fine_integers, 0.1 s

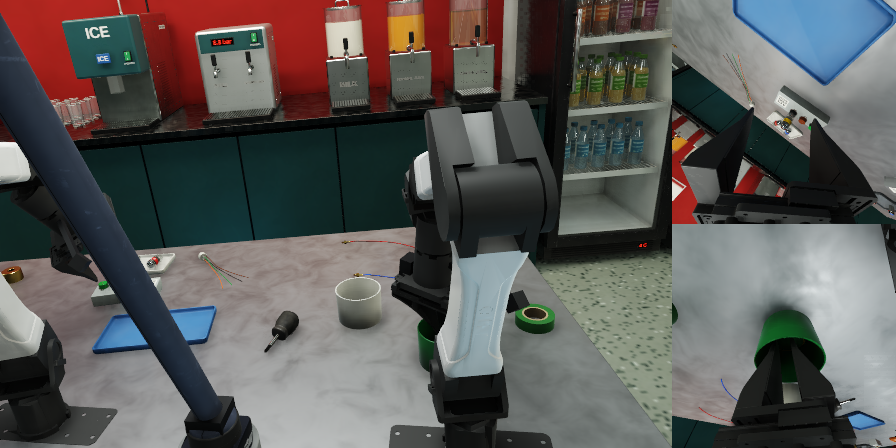R 231 -286 44, 6 9 -99, -88 48 -1, 17. L 322 321 121, 54 -17 -82, -37 83 -42, 75. Camera -445 -266 527, 90 19 -39, 17 -98 -9
23135,-28647,4433,-15572,26144,761,1651,32191,32076,12057,-6627,25075,-4383,7500

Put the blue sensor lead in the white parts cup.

22999,-28704,4822,-15595,26170,779,1647,32198,32060,12052,-6621,25080,-4385,7500
